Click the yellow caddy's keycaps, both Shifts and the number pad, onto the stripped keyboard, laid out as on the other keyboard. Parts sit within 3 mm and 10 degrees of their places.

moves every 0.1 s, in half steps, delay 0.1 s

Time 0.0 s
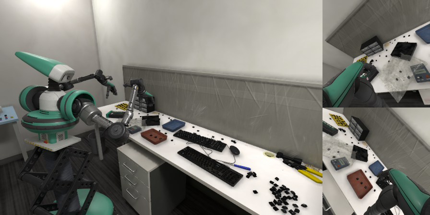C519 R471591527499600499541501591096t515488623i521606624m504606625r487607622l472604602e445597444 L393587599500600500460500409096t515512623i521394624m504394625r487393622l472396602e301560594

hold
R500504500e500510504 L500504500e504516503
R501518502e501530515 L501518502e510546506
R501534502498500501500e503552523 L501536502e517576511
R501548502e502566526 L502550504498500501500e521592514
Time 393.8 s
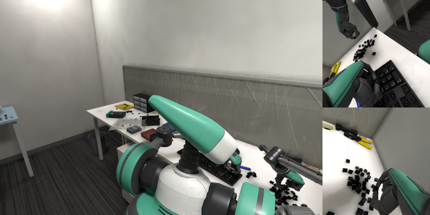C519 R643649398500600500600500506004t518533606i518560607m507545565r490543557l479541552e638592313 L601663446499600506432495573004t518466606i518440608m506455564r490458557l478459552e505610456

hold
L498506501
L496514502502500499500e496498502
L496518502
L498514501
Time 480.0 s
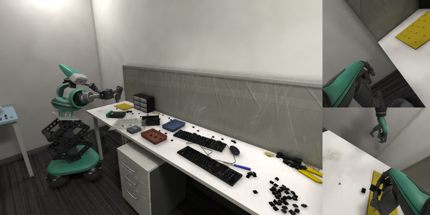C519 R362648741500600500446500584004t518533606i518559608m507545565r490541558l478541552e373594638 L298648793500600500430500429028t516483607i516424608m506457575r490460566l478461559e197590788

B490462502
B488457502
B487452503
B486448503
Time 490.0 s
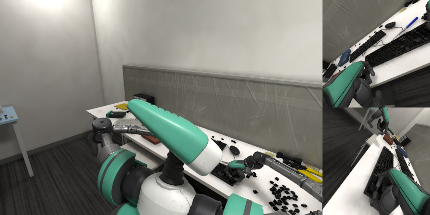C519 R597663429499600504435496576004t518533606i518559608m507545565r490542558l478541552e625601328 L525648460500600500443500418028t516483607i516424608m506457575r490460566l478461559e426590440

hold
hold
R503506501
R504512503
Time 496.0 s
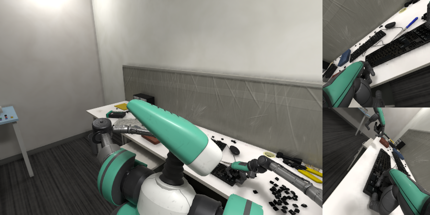C519 R598664430491599511436486576010t518529606i518564608m507543574r490540566l479539560e625604326 L525648460500600500443500418028t516483607i516424608m506457575r490460566l478461559e426590440

R479502515e497494515
R482504514e496494518
R488508508e497498513
R496514502
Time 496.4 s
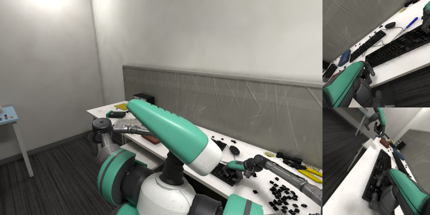C519 R594665432491599511437486576010t518529606i518564608m507543574r490540566l479539560e625603329 L525648460500600500443500418028t516483607i516424608m506457575r490460566l478461559e426590440

R502520499
R502526499
R501532497
R501540497
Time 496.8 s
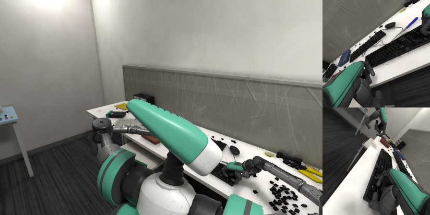C519 R594667433491599511437486576008t518531604i518564608m507543574r490540566l479539560e625604330 L525648460500600500443501418028t516483607i516424608m506457575r490460566l478461559e426590440

R501538497t500497504
Rt500496506i500501501
hold
R499534498t500495507
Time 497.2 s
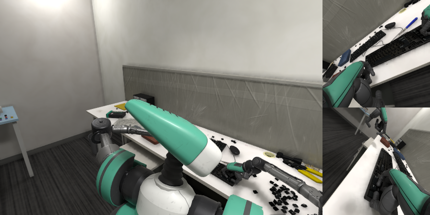C519 R594668433492599512437486576007t517532602i518564607m507543574r490540566l479539560e625605330 L525648459500600501443501418028t516483607i516424608m506457575r490460566l478461559e426590440

R499526498t500494507
R499512498t500493507
R499490498t500492508
R503468496t500492507i499501502e502484490
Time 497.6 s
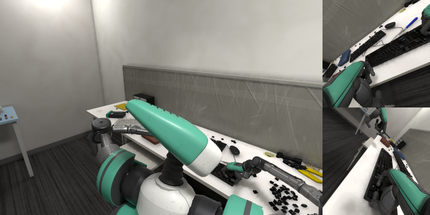C519 R594667433492599511437487576007t517532604i518564607m507543574r490540566l479539560e625605330 L525648459500600500443500418028t516483607i516424608m506457575r490460566l478461559e426590440

R520454486t500493505i500500501e502480479
R534454474t500498500i500499500e504486469
R534466474t500503496
R524482481t500505495i500500499
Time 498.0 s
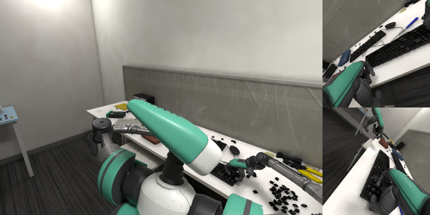C519 R596661431492599511437487576015t517524611i517565609m507543574r490540566l479539560e625602326 L525648460500600500443500418028t516483607i516424608m506457575r490460566l478461559e426590440

R514490493
hold
hold
hold
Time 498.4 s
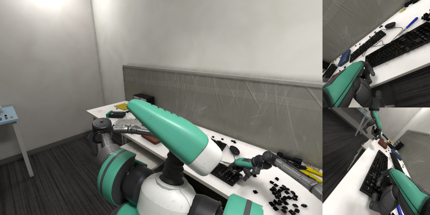C519 R601657428491599511437486576010t517529607i518565608m507543574r490540566l479539560e626602323 L525648460500600500443500418028t516483607i516424608m506457575r490460566l478461559e426590440

R495490496497500499500t499493500i499507500
R490478489494500496500t499489500i499511500
R483456480491500491500
R476442472487500488500
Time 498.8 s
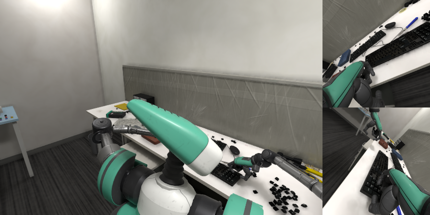C519 R600655427492599509436488576018t517524606i517571608m507543574r490540566l479539560e626600323 L525648460500600500443500418028t516483607i516424608m506457575r490460566l478461559e426590440

R469438462488500490500e495456482
R467448456490500494500e496464475
R473464460494500496500
R482482473
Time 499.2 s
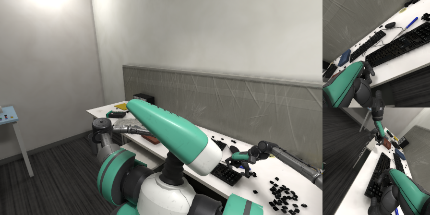C519 R594642418500600501436499577026t516518606i517576608m507543574r490540566l479539560e625592319 L525648460500600500443500418028t516483607i516424608m506457575r490460566l478461559e426590440

R491492487
hold
hold
hold
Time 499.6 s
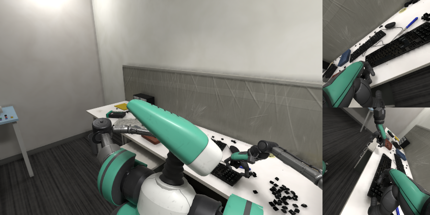C519 R592641415500600500436500577026t516518606i517576608m507543574r490540566l479539560e625592316 L525648460500600500443500418028t516483607i516424608m506457575r490460566l478461559e426590440

hold
hold
hold
hold
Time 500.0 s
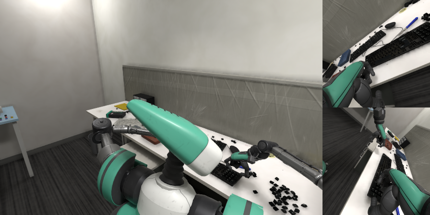C519 R592641415500600500436500577026t516518606i517576608m507543574r490540566l479539560e625592316 L525648460500600500443500418028t516483607i516424608m506457575r490460566l478461559e426590440

hold
hold
hold
hold
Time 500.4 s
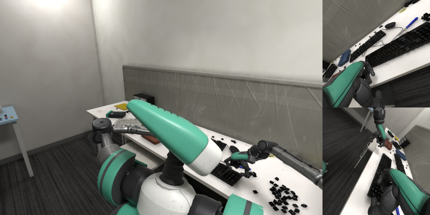C519 R592641415500600500436500577026t516518606i517576608m507543574r490540566l479539560e625592316 L525648460500600500443500418028t516483607i516424608m506457575r490460566l478461559e426590440

done
